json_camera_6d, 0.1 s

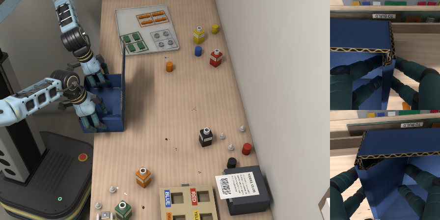R -226 33 1329, 34 54 77, -3 -81 58, 53, tips 19 -35 131, 19 35 131, -19 29 131, -19 -32 131. L -231 -108 1457, 34 59 73, -7 -76 64, 4, tips 18 11 127, 19 -8 126, -19 -9 128, -19 10 129. Base. Camera 1903, 0 -64 -77
{"right": {"position": [-0.226, 0.033, 1.329], "rotation": [-0.939, 0.225, 0.259, -0.033, -0.811, 0.585], "gripper": 0.053, "thumb": [0.019, -0.035, 0.131], "index": [0.019, 0.035, 0.131], "middle": [-0.019, 0.029, 0.131], "ring": [-0.019, -0.032, 0.131]}, "left": {"position": [-0.231, -0.108, 1.457], "rotation": [-0.937, 0.269, 0.222, -0.065, -0.762, 0.645], "gripper": 0.004, "thumb": [0.018, 0.011, 0.127], "index": [0.019, -0.008, 0.126], "middle": [-0.019, -0.009, 0.128], "ring": [-0.019, 0.010, 0.129]}, "base": [0.000, 0.000, 0.000]}

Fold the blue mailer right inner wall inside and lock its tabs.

{"right": {"position": [-0.225, 0.037, 1.328], "rotation": [-0.940, 0.237, 0.246, -0.033, -0.779, 0.626], "gripper": 0.052, "thumb": [0.019, -0.034, 0.131], "index": [0.019, 0.034, 0.132], "middle": [-0.019, 0.024, 0.131], "ring": [-0.019, -0.033, 0.131]}, "left": {"position": [-0.230, -0.106, 1.459], "rotation": [-0.938, 0.266, 0.221, -0.065, -0.763, 0.644], "gripper": 0.000, "thumb": [0.018, 0.001, 0.122], "index": [0.019, 0.006, 0.119], "middle": [-0.019, 0.018, 0.111], "ring": [-0.019, -0.019, 0.109]}, "base": [0.000, 0.000, 0.000]}
